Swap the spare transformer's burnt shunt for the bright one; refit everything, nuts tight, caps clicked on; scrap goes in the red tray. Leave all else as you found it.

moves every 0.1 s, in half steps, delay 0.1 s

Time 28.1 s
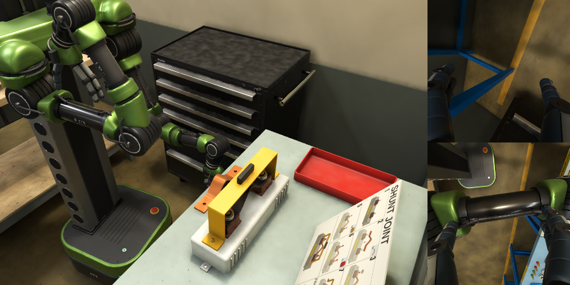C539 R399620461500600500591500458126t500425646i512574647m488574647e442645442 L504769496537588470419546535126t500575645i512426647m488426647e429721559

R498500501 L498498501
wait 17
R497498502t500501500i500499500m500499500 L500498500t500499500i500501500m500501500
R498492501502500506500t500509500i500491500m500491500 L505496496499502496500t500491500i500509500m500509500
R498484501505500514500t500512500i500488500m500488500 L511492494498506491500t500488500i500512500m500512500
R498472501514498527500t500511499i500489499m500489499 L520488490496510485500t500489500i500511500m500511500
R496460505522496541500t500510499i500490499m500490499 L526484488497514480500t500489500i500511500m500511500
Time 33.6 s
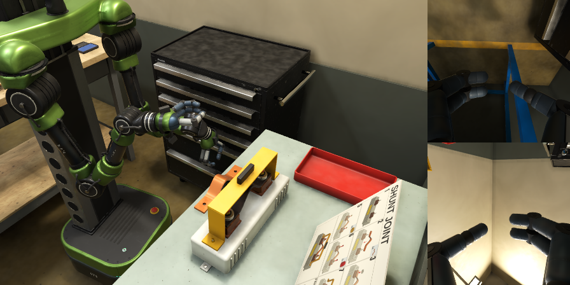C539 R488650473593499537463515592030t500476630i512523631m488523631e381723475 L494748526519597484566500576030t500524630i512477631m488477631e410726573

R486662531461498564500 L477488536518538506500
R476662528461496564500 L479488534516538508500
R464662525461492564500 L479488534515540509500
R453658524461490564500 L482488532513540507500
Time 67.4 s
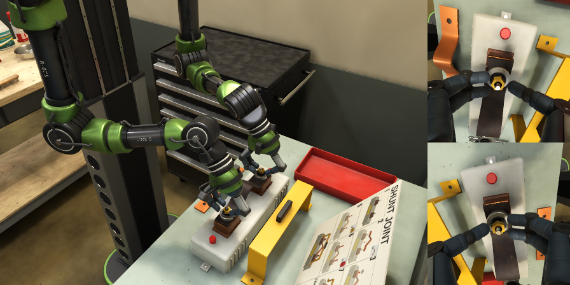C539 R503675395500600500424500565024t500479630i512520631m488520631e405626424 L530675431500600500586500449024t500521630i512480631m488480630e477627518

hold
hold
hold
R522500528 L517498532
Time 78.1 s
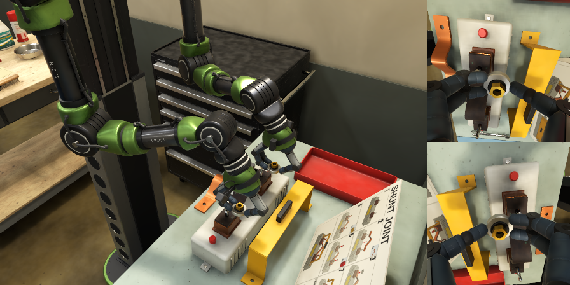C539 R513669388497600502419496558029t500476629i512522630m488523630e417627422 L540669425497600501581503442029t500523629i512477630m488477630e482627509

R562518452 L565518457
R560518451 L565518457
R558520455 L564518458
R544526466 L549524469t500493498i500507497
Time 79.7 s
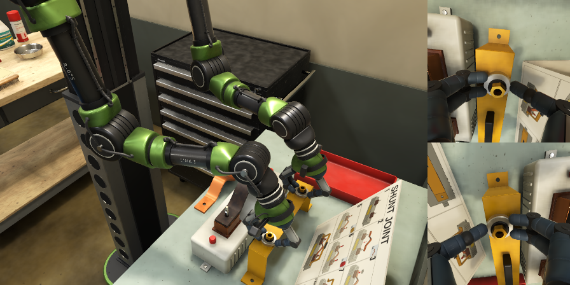C539 R529680375497600502419496558029t500476629i512522631m488523630e435625415 L557680414497600502581503442029t500524629i512477630m488477630e493624493

Rt500497500i500503500m500503500 Lt500502500i500497500m500497500
Rt500496500i500504500m500504500 Lt500503500i500496500m500496500
Rt500495500i500505500m500504500 Lt500504500i500495500m500495500
Rt500497500 Lm500497500
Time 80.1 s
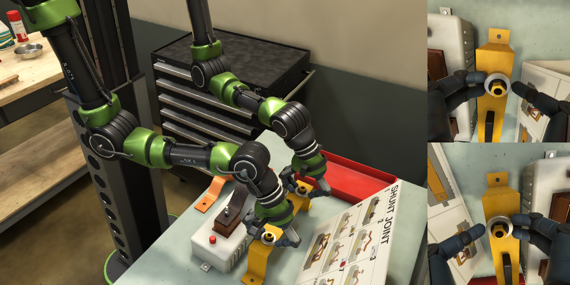C539 R529679376497600502419496558036t500472629i512525631m488526631e435625415 L557679414497600502581503442036t500527630i512474631m488474630e493624493

Rm500502500 Lm500498500
hold
hold
R498490501 L498490501
R498476501 L498474501
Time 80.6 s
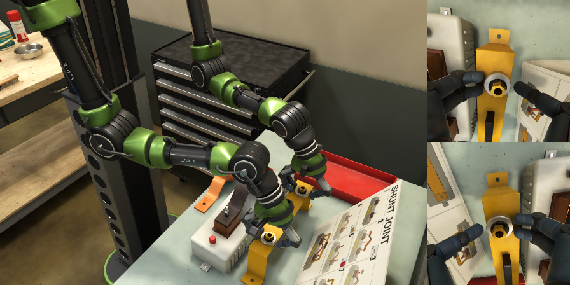C539 R529679376497600502419496558041t500470629i512529631m488529631e435625415 L557679414497600502581503442041t500530630i512471631m488471631e493624493

R493460501500502500500 L488458501t500503500i500497500m500497500
R482448499499504498500 L468448502
R458448498499510498500 L440452501t500503500
R428454495497516500500 L409462500
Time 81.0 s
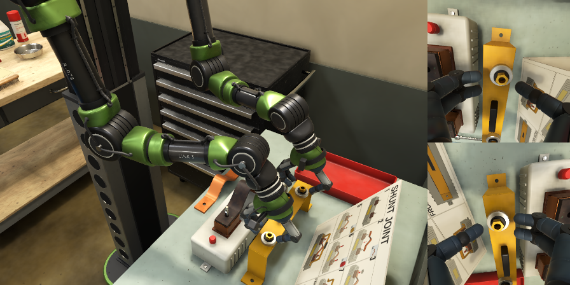C539 R527673375498600502420497559041t500470629i512529631m488529631e434625415 L554673414498600502581503442046t500532630i512469631m488469631e492624494

R404460494497522500500 L386470500
R391462494497524500500 L375474499
R388464493499526498500 L372474498498500501500
R387466492499526498500 L375476499
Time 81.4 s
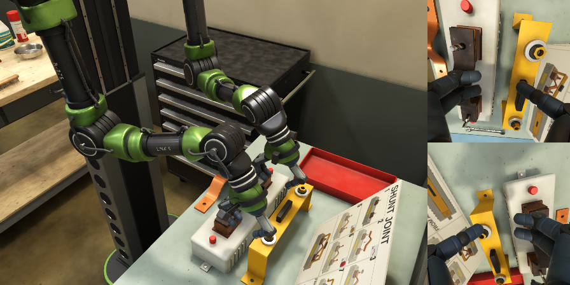C539 R512666374499600501428499569041t500470629i512529631m488529631e423627419 L535668414498600502581503442048t500533630i512468631m488468631e486626499

R393466492499526498500 L392490501500500500500
R401468493498524501500 L423512502500500500500
R415472495498520501500 L456532502
R436480496498516501500 L480540500
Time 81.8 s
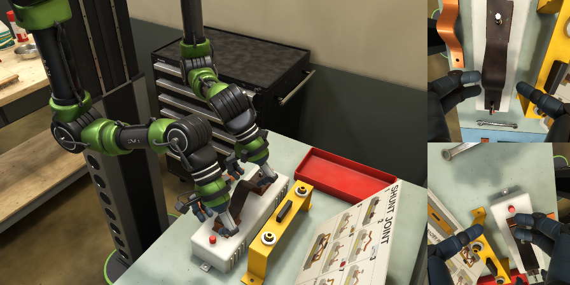C539 R494660372500600500439500579041t500470629i512529631m488529631e410627425 L518667413499600501581502442048t500533630i512468631m488468631e482627504

R458486498 L493534501
hold
hold
R497498502
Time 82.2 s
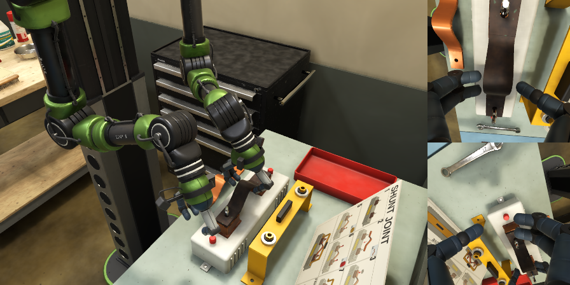C539 R487658372500600500443500582041t500470629i512529631m488529631e405626428 L517672413498600501581502442048t500533630i512468631m488468631e482627505

hold
hold
Lt500496500i500504500m500504500
Lt500495500i500505500m500505500
Lt500495500i500505500m500505500
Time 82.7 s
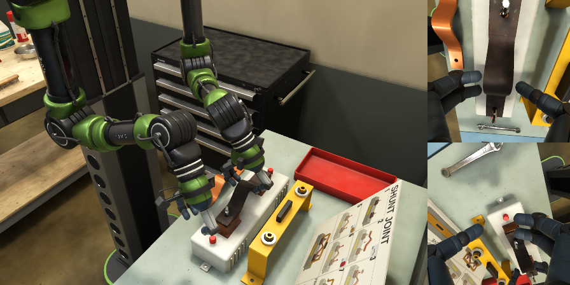C539 R487658372500600500443500582041t500470629i512529631m488529631e405626428 L517672413498600501581502442044t500531630i512470631m488470631e482627506

Lt500495500i500505500m500505500
Lt500495500i500499500m500499500
Lt500499500i500501500m500501500
Lt500495497i500505498m500505498
Lt500490494i500510496m500510496
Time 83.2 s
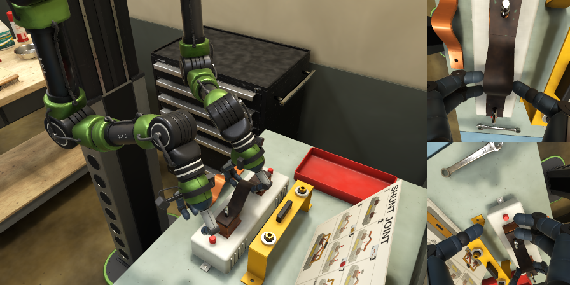C539 R487658372500600500443500582041t500470629i512529631m488529631e405626428 L517672413498600501581502442038t500527630i512472631m488472631e482627506

Lt500486492i500512495m500512495
Lt500487493
L498496501i500512496m500512496
L498480501
L498464501
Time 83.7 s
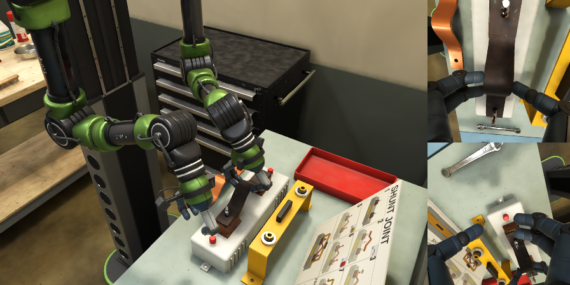C539 R487658372500600500443500582041t500470629i512529631m488529631e405626428 L517672413498600501581503442034t500525628i512474630m488474630e482627506

L498446501
L498436501
L498426501
L502424503500498500500
